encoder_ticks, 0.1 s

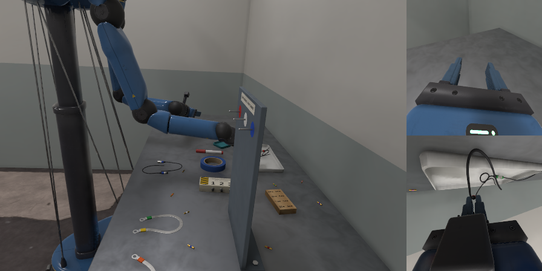R joints 18 13 71 47 -39 122, 678 -298 75, 84 22 -50, -25 97 0, 9. L joints -34 -2 90 -73 -82 -102, 507 185 126, 63 72 -29, 70 -69 -17, 56. Torso joints 785. Base. Camera 135 -1260 520, 27 90 -34, 96 -27 5
2249,2197,2861,2586,1605,3439,9,1666,2029,3078,1218,1113,891,56,785,0,0,2048

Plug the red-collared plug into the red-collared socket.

2255,2200,2848,2597,1609,3423,0,1665,2030,3075,1217,1113,892,56,785,0,0,2048
